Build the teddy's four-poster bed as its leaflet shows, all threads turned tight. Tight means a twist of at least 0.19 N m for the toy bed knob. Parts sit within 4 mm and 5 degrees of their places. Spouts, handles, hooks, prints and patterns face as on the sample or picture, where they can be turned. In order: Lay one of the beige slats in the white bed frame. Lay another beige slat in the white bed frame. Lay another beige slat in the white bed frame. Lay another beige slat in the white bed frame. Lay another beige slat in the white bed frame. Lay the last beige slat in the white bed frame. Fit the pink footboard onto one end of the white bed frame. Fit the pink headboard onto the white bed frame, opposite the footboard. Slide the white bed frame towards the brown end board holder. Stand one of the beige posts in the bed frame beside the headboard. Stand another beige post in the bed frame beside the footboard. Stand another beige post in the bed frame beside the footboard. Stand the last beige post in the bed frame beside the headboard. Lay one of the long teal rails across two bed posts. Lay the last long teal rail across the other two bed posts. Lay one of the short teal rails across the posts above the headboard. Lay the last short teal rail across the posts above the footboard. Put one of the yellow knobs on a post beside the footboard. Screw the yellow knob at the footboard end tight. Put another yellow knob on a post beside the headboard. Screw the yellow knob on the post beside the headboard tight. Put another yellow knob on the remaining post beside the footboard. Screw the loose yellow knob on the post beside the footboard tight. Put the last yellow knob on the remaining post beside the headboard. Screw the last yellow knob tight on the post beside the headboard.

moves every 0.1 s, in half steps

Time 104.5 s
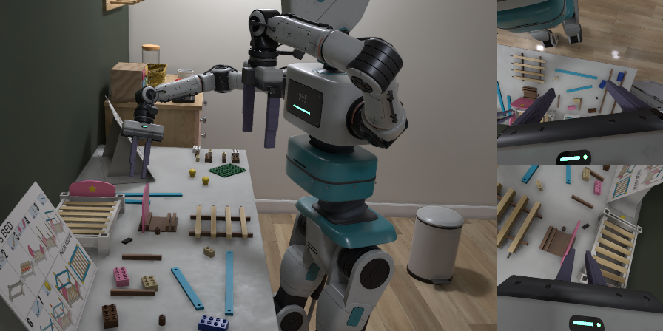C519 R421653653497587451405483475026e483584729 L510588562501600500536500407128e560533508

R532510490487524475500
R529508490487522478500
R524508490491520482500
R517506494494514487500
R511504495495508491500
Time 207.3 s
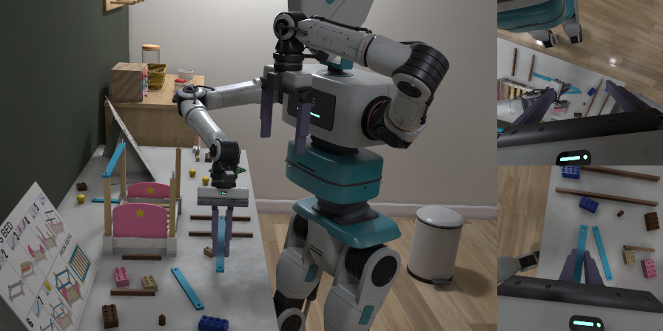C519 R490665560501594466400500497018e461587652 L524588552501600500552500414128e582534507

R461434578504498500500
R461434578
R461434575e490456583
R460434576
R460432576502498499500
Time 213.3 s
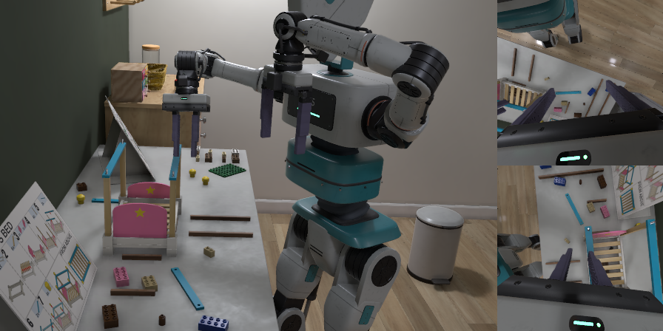C519 R462620615502595470403509521039e467568709 L524588552501600500552500414128e582534507

R529500464505536490500
R530500465504534491500
R532502464504534491500
R531502462505536490500
R529500464505536490500
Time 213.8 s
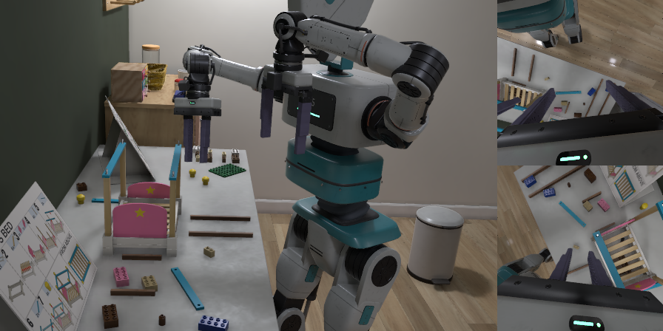C519 R470620606501596473414515549039e463563697 L524588552501600500552500414128e582534507

R528502465505536490500
R521508466504536491500
R515516467505536492500
R507526470505536492500
R500534472505536492500
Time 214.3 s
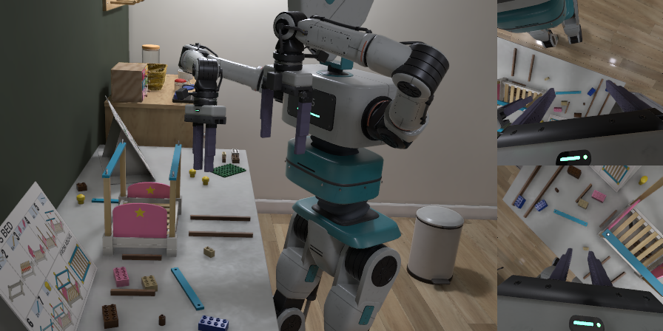C519 R476624596501598479440518578039e460561684 L524588552501600500552500414128e582534507

R496538474505536492500
R493538474503536493500e496504467
R493540474503536493500
R493538474504536495500
R493540474504536495500
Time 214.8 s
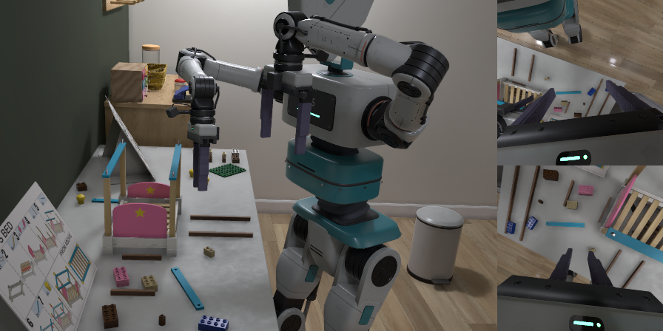C519 R474634589501598483471517594039e459563674 L524588552501600500552500414128e582534507

R493540474504536495500
R493538474504538495500
R493538474504538495500
R495538473504536495500
R495540473505536497500
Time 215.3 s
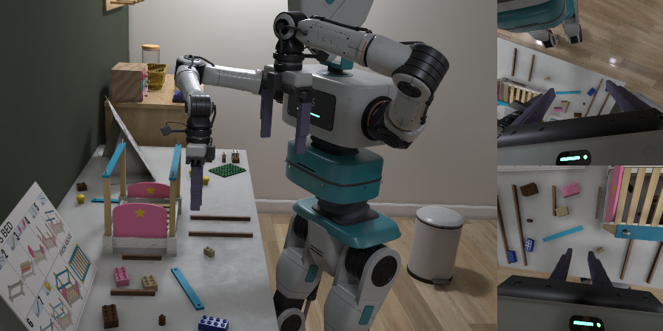C519 R473645581501599487506513599039e459568664 L524588552501600500552500414128e582534507

R493540474505536497500
R494538475505536497500
R494538475503536498500
R493540474503536498500
R493540474503536498500
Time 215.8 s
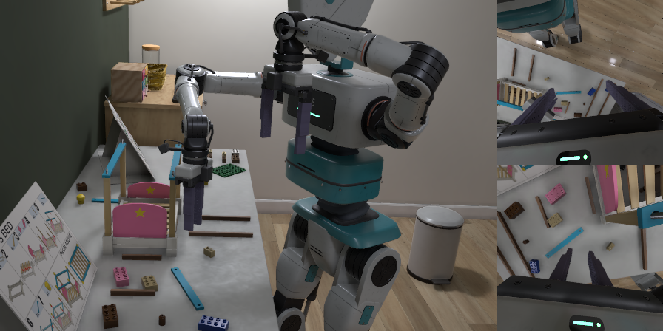C519 R471656574500600491540508592039e461573653 L524588552501600500552500414128e582534507

R495538473503536498500
R495538473503536498500
R493538474503536498500
R493538474504538500500
R493540474504538500500
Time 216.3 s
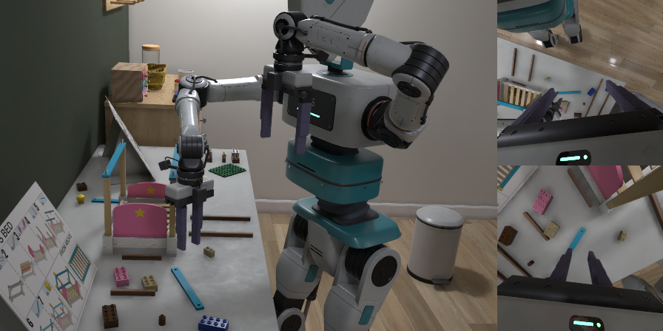C519 R469666567500600496569503573039e464580642 L524588552501600500552500414128e582534507

R493540474503536501500
R494538475503536501500
R495534477503532501500
R498530480504528500500
R498520485502520499500
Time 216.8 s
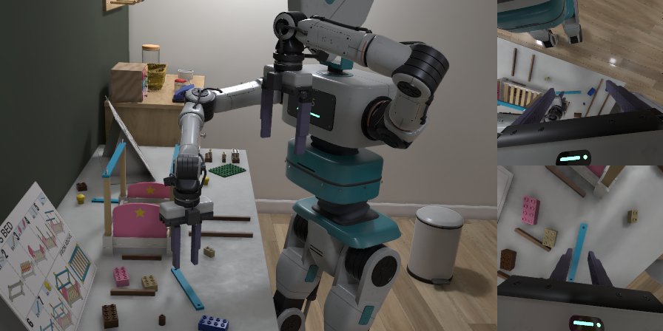C519 R468676561500600500588500547039e470586632 L524588552501600500552500414128e582534507

R497512490500512500500
hold
R500502500
hold
hold
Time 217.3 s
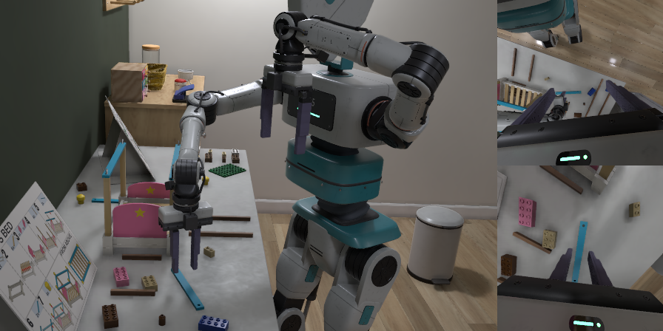C519 R468678559500600500590500543039e471588631 L524588552501600500552500414128e582534507

hold
R500504500
R499512498
R500522500
R500528500
R502530499
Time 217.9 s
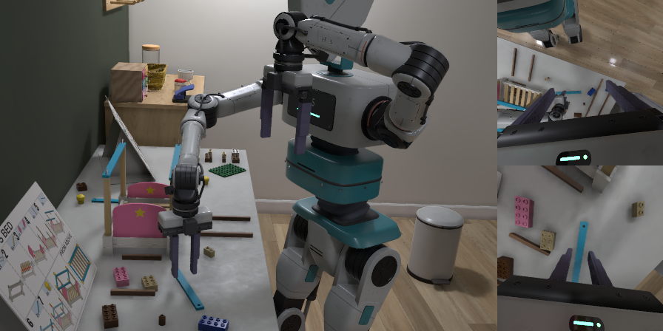C519 R468682559500600500590500543039e472590630 L524588552501600500552500414128e582534507

R501530497
R500526500
R498520501
R500514500
R500508500
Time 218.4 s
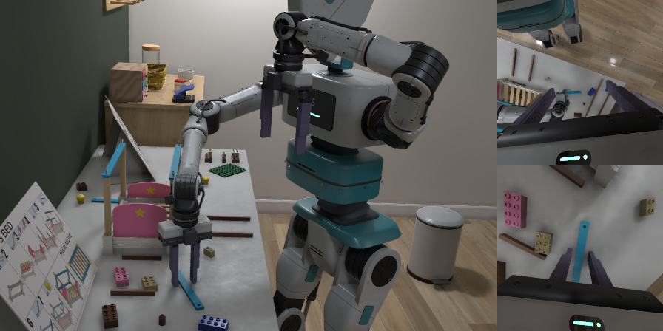C519 R468688559500600500590500543039e474594629 L524588552501600500552500414128e582534507

R500504500
hold
hold
R499500498500500500460
hold
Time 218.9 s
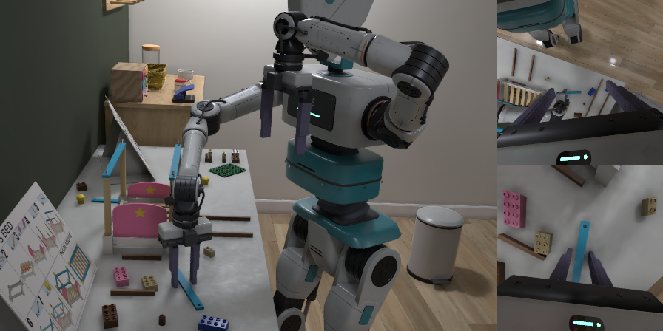C519 R468689559500600500590500543039e474594629 L524588552501600500552500414128e582534507

hold
hold
hold
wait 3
R500494500
R500484500
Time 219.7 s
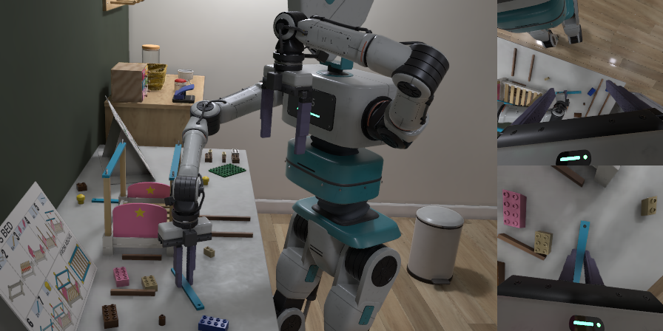C519 R468689559500600500590500543019e474594629 L524588552501600500552500414128e582534507

R498470501
R498458504500498500500
R492448510502492499500e485462514
R482440516501484497500
R471436522499476498500
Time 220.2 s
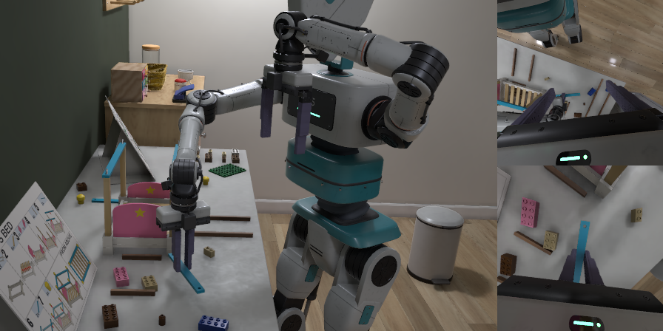C519 R466677561500600500588500548019e470586632 L524588552501600500552500414128e582534507

R464434529499470498500
R460432534501466497500
R459432537501464497500
R458432535502464499500
R458432535500464500500
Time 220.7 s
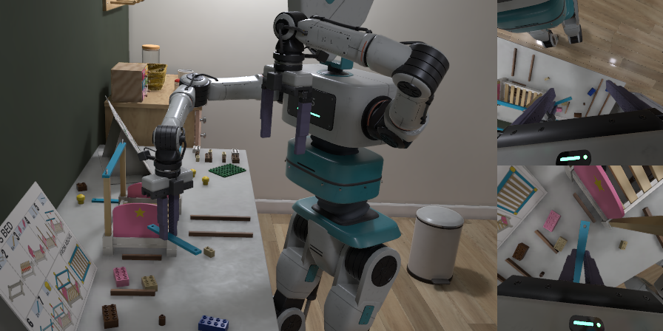C519 R455658570501600500568499573019e464576643 L524588552501600500552500414128e582534507

R460432534499464498500
R458434535501464497500
R458434535501464497500
R458434535499464498500
R458432535499464498500
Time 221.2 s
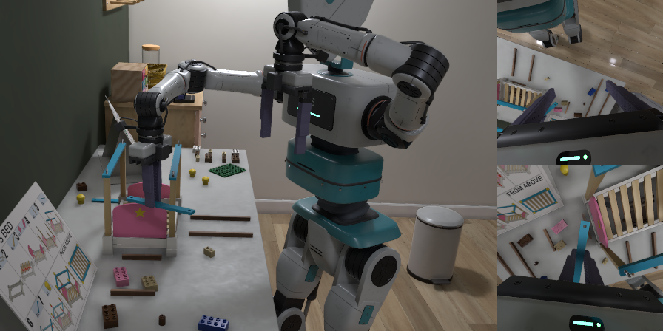C519 R443640579503600500540499592019e461568652 L524588552501600500552500414128e582534507

R458432535500464500500
R456432536500464500500
R458434535499464498500
R460440534499466498500
R465450531499470498500
